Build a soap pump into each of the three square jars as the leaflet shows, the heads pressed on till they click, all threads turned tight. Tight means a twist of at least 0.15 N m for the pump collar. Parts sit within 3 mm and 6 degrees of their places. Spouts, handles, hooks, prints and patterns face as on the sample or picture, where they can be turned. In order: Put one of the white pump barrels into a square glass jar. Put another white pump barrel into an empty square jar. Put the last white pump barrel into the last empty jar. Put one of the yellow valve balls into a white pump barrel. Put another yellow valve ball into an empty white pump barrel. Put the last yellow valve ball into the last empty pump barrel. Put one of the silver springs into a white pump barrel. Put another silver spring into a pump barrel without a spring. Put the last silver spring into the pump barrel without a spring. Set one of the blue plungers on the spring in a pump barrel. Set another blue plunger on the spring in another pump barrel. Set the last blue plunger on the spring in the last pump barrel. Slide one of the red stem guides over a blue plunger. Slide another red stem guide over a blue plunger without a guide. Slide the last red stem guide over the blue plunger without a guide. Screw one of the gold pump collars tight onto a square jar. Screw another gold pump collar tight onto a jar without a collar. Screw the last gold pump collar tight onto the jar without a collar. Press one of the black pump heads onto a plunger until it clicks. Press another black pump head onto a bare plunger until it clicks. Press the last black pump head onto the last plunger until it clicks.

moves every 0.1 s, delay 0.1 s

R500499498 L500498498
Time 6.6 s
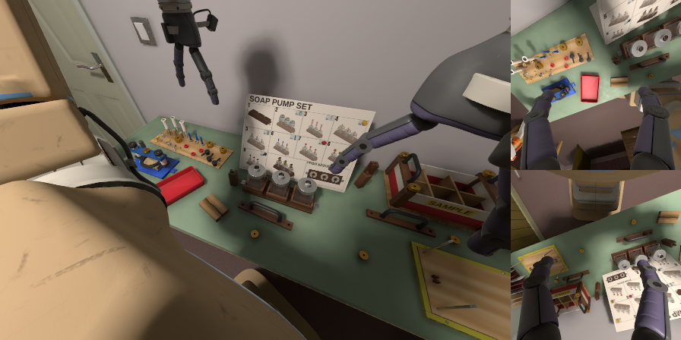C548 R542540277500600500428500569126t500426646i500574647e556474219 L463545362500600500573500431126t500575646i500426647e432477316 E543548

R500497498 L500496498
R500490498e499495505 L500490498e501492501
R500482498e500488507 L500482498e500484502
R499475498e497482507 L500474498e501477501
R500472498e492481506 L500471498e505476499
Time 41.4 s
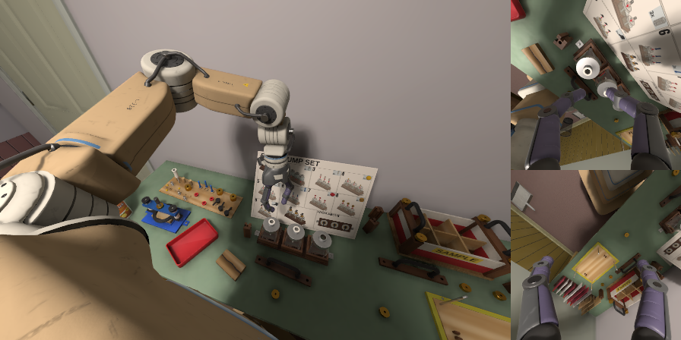C542 R602565232500600500462500593126t500426646i500574647e610491178 L516607331510598483580502560031t500524646i500477647e459522343 E538542

L451504527500479501500
L450504528500477501500
L451503528501476501500
L452503527501476501500
R500499499 L452503527501474501500
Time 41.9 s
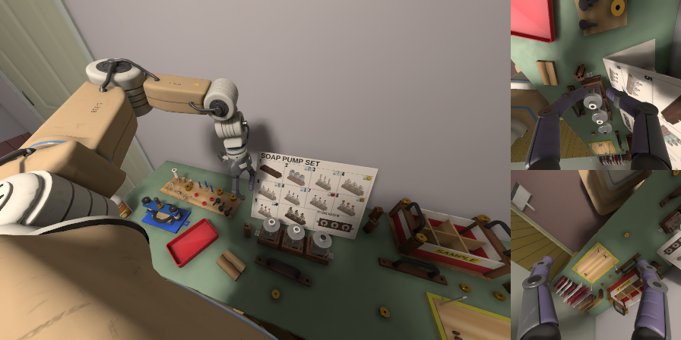C542 R602565232500600500462500593126t500426646i500574647e611491178 L488609348516598489546503589031t500524646i500477646e427527342 E538542

L452504526501474501500
L452503526501473500500
L453503526501473500500
L453503527501474501500
L453503527501474501500
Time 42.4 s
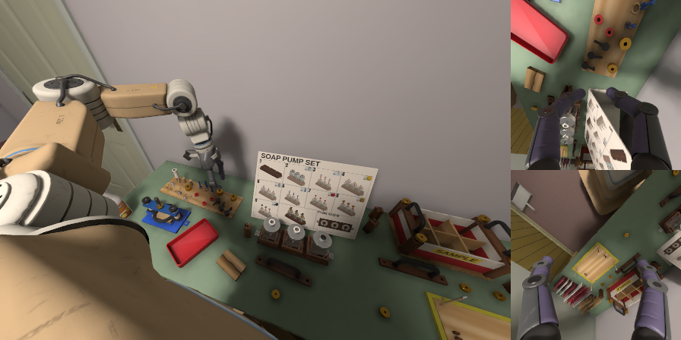C542 R602565232500600500462500593126t500426646i500574647e611491178 L466612361519598497504502600031t500524646i500477647e410532336 E538542

L454503526501474501500
L452503526501474501500
L452503527501476501500
L454502526501477500500
L455502526502478501500
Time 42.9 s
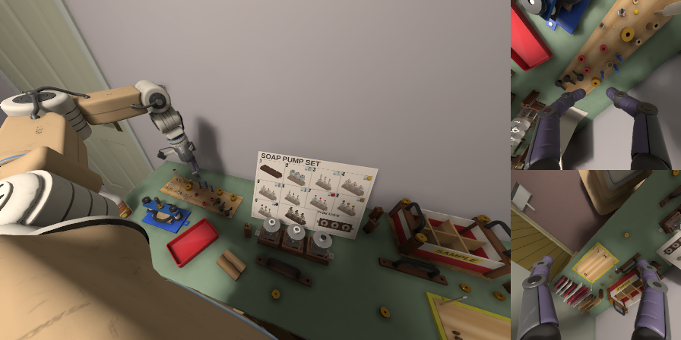C542 R603565232500600500462500593126t500426646i500574647e611491178 L441614376518598506460502592031t500524646i500477646e400536329 E538542

L454502527502480501500
L453503527502482501500
L454504527501484501500e509497507
L457507526501487501500e516496513
L461510524501491501500
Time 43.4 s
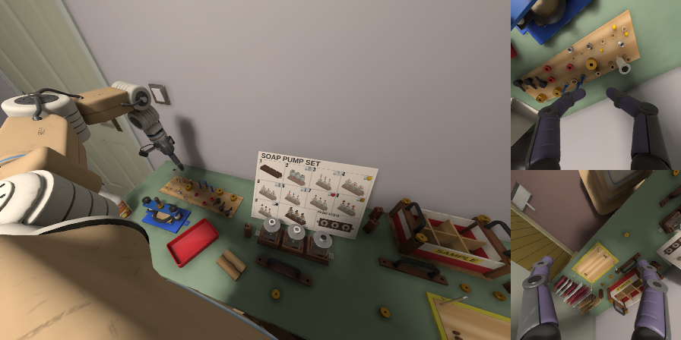C542 R603565232500600500462500593126t500426646i500574647e611491178 L417617390514598512432501573031t500524646i500477646e400537329 E538542

L472513517501495501500
L484512510
L494508504
L499503500
hold
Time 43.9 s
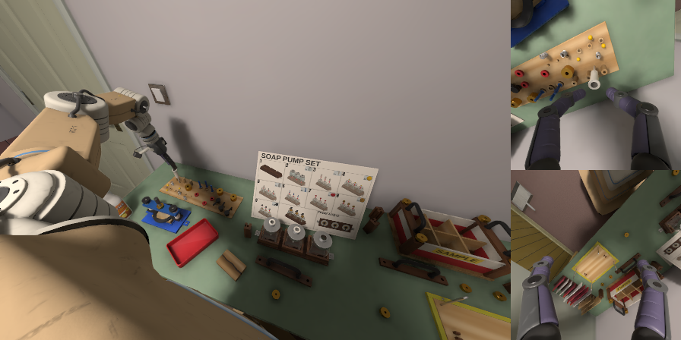C542 R603565232500600500462500593126t500426646i500574647e611491178 L407623396513598513427500568031t500524646i500477646e408539335 E538542

hold
hold
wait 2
L502498498
hold
hold
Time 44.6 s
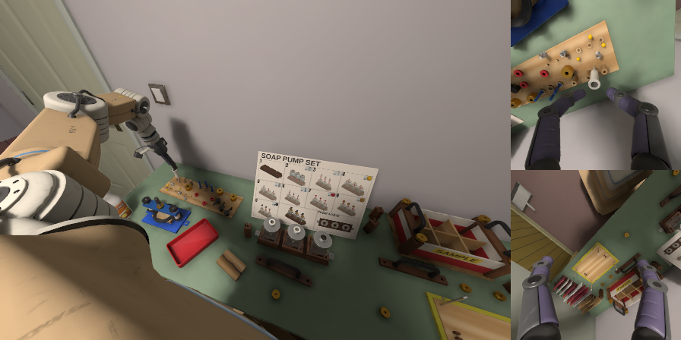C542 R603565232500600500462500593126t500426646i500574647e611491178 L407623397513598514427500568031t500524646i500477646e408538335 E538542

hold
L501502497501499500500
L501508497
L500514497
L500516499
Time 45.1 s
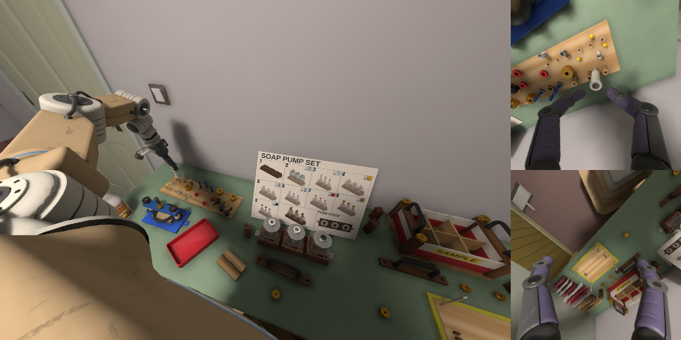C542 R603565232500600500462500593126t500426646i500574647e611491178 L407625396513598515426499568031t500524646i500477646e406539334 E538542

L500513499
L500508498
hold
hold
L500498499
